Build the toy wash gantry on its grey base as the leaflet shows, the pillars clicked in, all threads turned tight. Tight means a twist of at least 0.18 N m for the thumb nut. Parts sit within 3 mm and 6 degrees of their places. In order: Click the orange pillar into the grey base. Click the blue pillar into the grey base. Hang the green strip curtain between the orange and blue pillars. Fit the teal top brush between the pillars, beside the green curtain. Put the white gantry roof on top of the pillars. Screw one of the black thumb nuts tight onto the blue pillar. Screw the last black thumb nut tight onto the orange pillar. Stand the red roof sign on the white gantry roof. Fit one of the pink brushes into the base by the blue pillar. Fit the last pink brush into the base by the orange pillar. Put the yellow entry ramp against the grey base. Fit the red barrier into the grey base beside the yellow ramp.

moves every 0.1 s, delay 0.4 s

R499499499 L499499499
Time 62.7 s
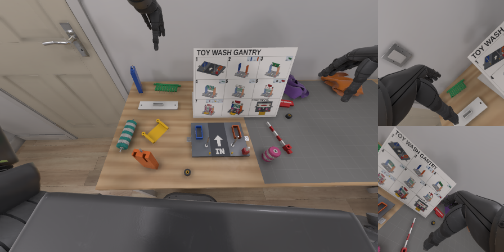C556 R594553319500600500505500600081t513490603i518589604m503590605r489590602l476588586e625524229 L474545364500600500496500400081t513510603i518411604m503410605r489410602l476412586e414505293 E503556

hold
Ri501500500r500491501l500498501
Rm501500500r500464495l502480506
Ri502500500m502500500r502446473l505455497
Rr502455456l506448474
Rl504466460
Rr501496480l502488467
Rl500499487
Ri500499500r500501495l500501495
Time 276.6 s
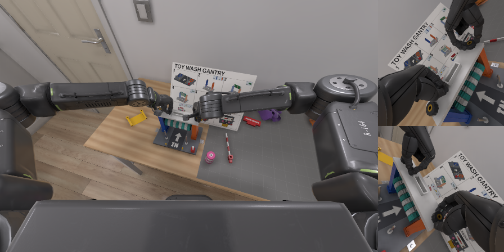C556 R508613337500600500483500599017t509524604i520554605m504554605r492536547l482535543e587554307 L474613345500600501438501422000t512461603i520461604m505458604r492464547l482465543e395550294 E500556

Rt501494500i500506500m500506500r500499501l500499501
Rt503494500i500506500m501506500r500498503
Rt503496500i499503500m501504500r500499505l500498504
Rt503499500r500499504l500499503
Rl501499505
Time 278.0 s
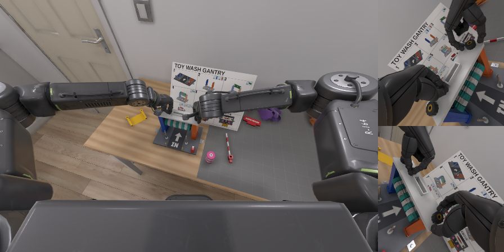C556 R508612337500600500483500599032t512516604i520561605m505562605r492534554l482533550e587552307 L474613345500600501438501422000t512461603i520461604m505458604r492464547l482465543e395550294 E500556

R500501502499461500500e516487490 Le501506501
R500501502499457500500
R500501502500455500500
R499501503500454501500
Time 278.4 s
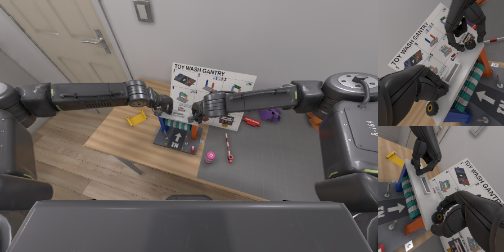C556 R508613337500600500464500593032t512516604i520561605m505562605r492534555l482533550e590552305 L474614345500600501438501422000t512461603i520461604m505458604r492464547l482465543e395550294 E500556

R499500504500454501500i500501500
R499500504500455501500
R499500503500456501500
R498500502500460501500
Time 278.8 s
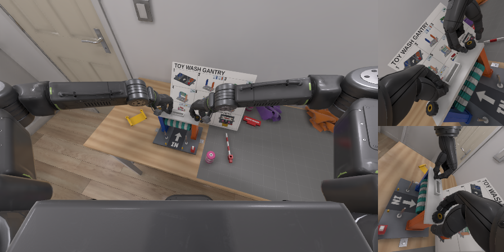C556 R508612336501600499420501560032t512516604i520561605m505562605r492534555l482533550e594545302 L474613345500600501438501422000t512461603i520461604m505458604r492464547l482465543e395549294 E500556

R498501501500465501500e489518507
R499501501500471501500
R499501501500477500500i500499500
R499501502500486500500
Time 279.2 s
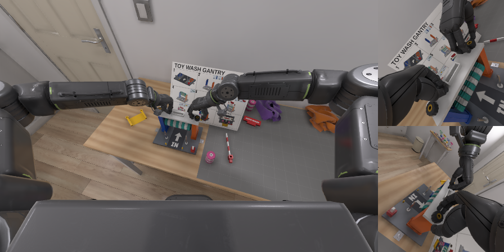C556 R509612337501600500401501512033t512516604i520562605m505562605r492534555l482533550e593548303 L474613345500600501438501422000t512461603i520461604m505458604r492464547l482465543e395549294 E500556

R499501502500493500500
hold
hold
hold
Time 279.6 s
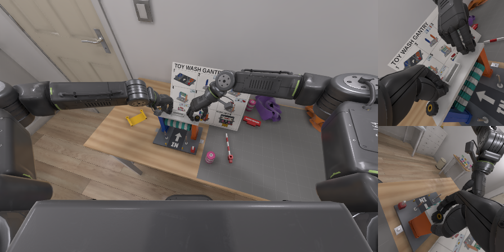C556 R508612337500600500402500481033t512516604i520562605m505562605r492534555l482533550e590552305 L474613345500600501438501422000t512461603i520461604m505458604r492464547l482465543e395549294 E500556

Rt501503500i500497500m500497500
Rt501505500i500495500m500495500
Ri500495500
Rt500504500i500495500m500495500
Rt500504500m500495500
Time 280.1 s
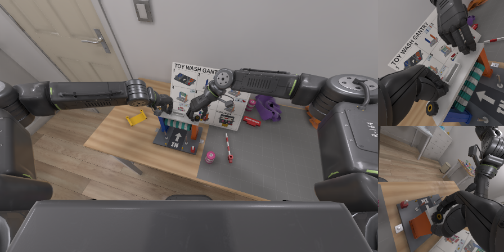C556 R508612337500600500403500475031t512517604i520561605m505561605r492534555l482533550e589553305 L474613345500600501438501422000t512461603i520461604m505458604r492464547l482465543e395549294 E500556

Ri500500499m500498500
Rt500505499i500496499m500497499
Rt501517495i499490497m500492496r500500498l500500498
Rt503528489i498484495m500486494
Rt503530487i498483494m500485493r500500497
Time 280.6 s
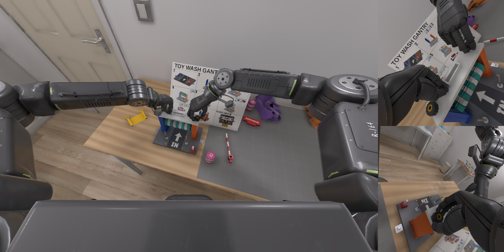C556 R508612337500600500403500475022t513522605i520557605m505556606r492534555l482533550e589553305 L474613345500600501438501422000t512461603i520461604m505458604r492464547l482465543e395549294 E500556

R499501502500501500500t504530487i497482494m499485493l501500498
R499501501500507500500t503522492i498486496m499488495r500500498
R499501501500514499500t503521493i497487496m500490496r500500498l501501498
R499501502500519499500r500500498l500500498
R499501502500521500500t505521492m500490496r500500498e508487496
R500501502500521500500t506522492r500500498l500500498
R500501502500522500500t506523491m499488495r499500498
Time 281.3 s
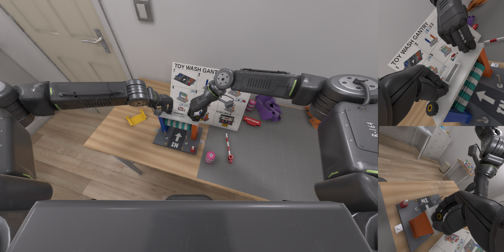C556 R508612337500600500403500477018t512524604i520555605m504554605r492534552l483533547e590553305 L474613345500600501438501422000t512461603i520461604m505458604r492464547l482465543e395549294 E500556

R500501503500522500500t508526489i498486495m500487494r499501498
R499501503500522500500t509529487i497485494m500485493l500501499
R499501503500522500500t511529487i497484494m499484493e500483499
R499501503500521500500t512529487m498483492r500501499l500501499
